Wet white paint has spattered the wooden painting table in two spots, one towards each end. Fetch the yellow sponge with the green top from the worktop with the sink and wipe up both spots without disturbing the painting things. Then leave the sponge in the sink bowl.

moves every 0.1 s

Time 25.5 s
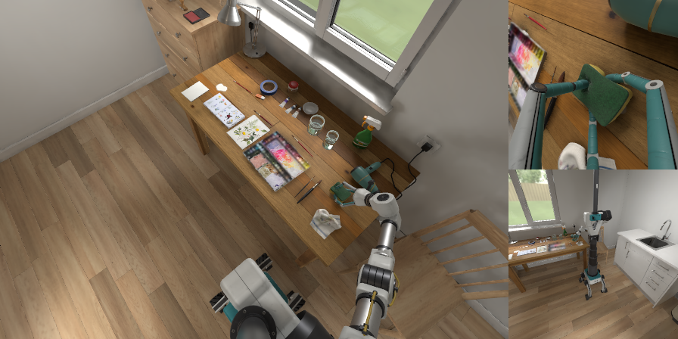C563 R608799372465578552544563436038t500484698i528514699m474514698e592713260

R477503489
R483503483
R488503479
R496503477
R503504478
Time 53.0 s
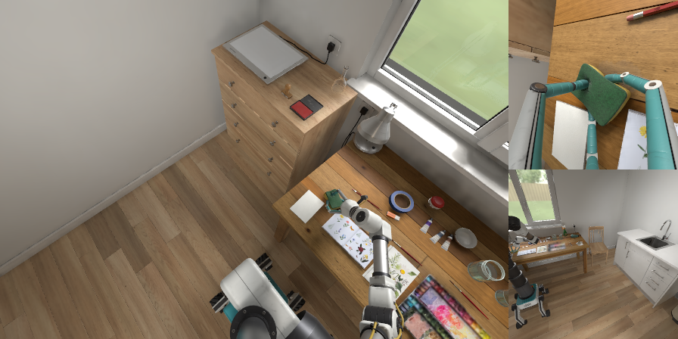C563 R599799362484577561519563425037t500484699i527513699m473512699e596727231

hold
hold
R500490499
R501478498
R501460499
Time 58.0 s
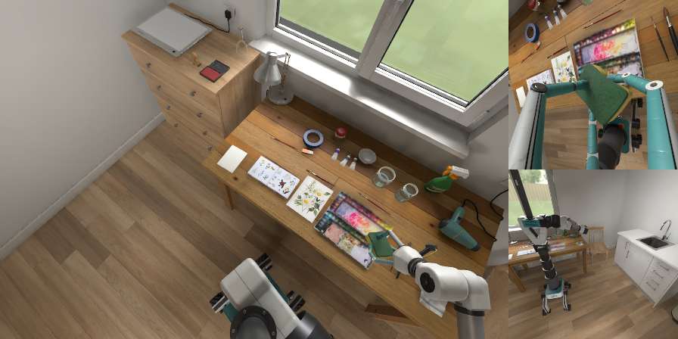C563 R613734295497586551506551414039t500485698i529516699m474514699e617695176

B504425474
B504426474
B504427474
B504428474
B504429475
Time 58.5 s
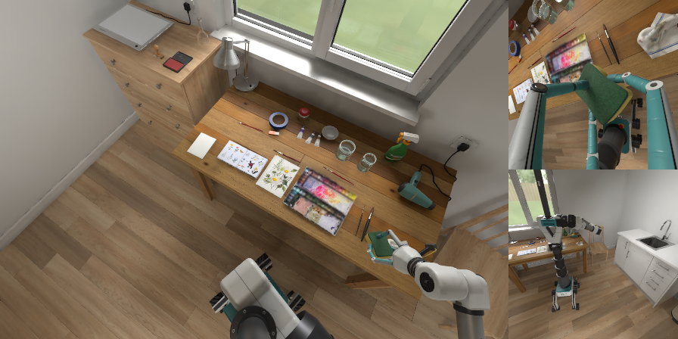C563 R613735296496586551506551414039t500485698i529516699m474514699e619695173

B504431476
B504433477
B504436477
B504439478
R498499501 B504442480
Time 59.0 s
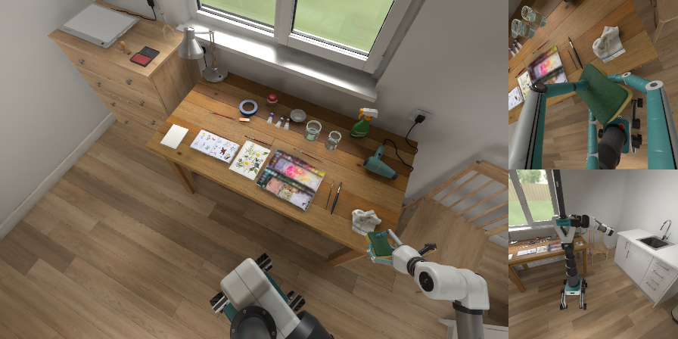C563 R612735296496586551506551414039t500485698i529516699m474514699e617695177

B504445481
B503450482
B503454484
B503459486
B503463487
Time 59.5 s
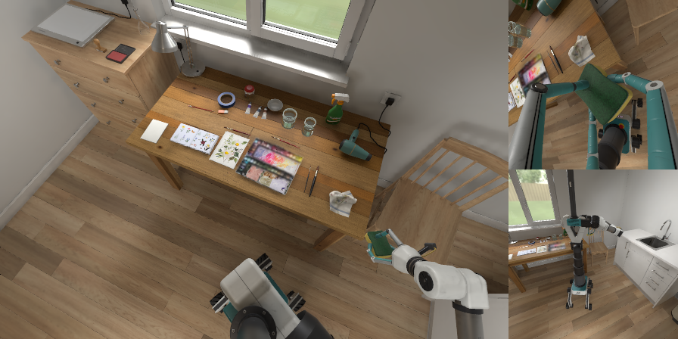C563 R612735297496586551506551414039t500485698i529516699m474514699e617695177

B502468489
B502473491
B501479492
B501485494
B501490496
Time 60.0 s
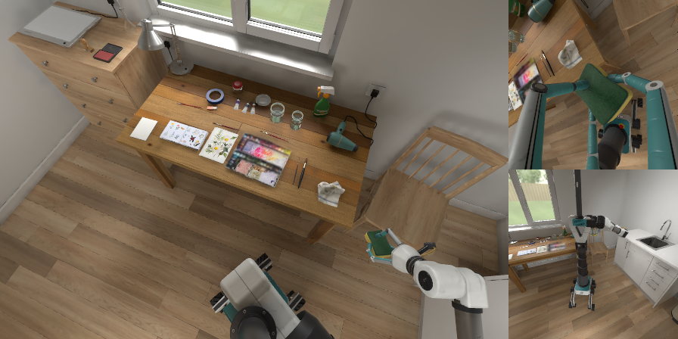C563 R612735297496586551506551414039t500485698i529516699m474514699e617695176

hold
B502497497
B507495490
B514490481
B521485473
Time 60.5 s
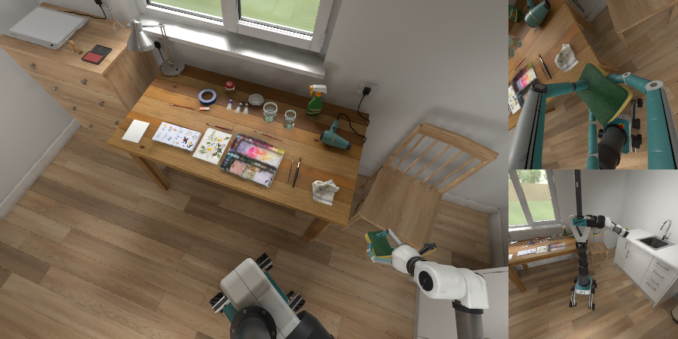C563 R613734296497586550506551414039t500485698i529516699m474514699e620695174

B528479465
B534475456
B539471449
B543468442
B547465436
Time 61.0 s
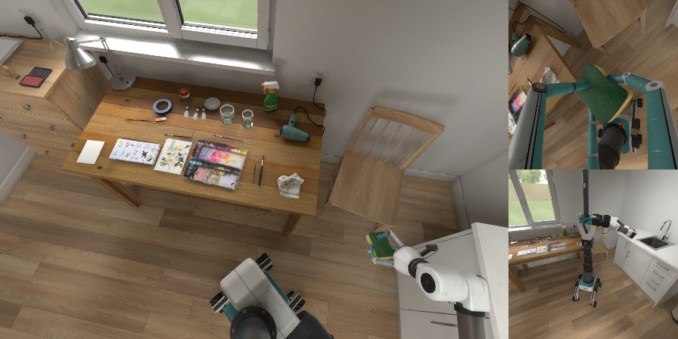C563 R614735295497586551506551414039t500485698i529516699m474514699e618695174

B551462431
B554459427
B556456423
B558454421
B560453419
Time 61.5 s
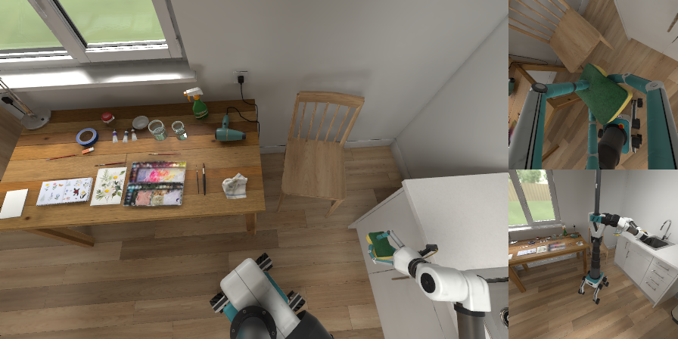C563 R614734295497586551506551414039t500485698i529516699m474514699e618695174

B560453419
B559453419
B558454421
B557456423
B554458426
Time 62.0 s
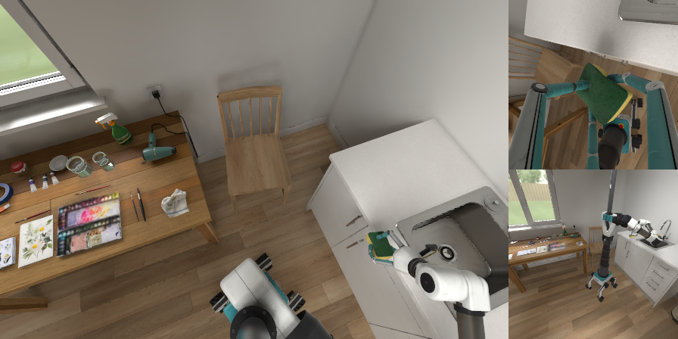C563 R613735295496586551506551414039t500485698i529516699m474514699e619695172

B551461430
R497498500500500499500 B547464436
B543468442
B538471449
B533476456
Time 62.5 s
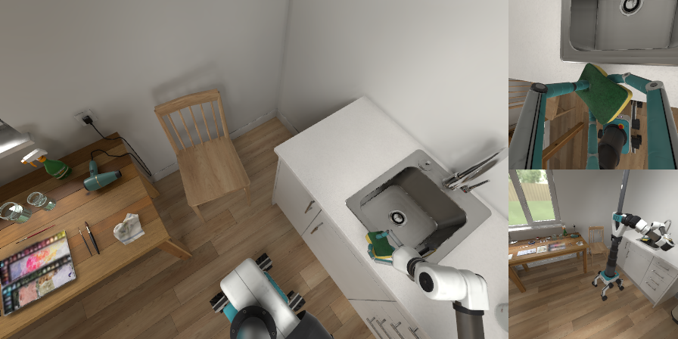C563 R612735296497586551506551414039t500485698i529516699m474514699e617695176

B528480464
B521485472
B515489480
B508495489
hold
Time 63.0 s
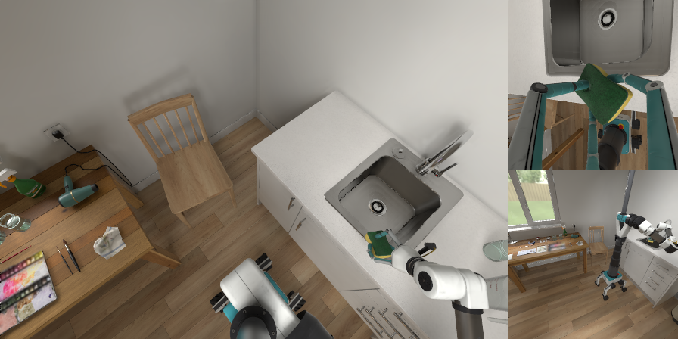C563 R612735297497586551506551414039t500485698i529516699m474514699e617695176

R497499502
hold
hold
hold
hold
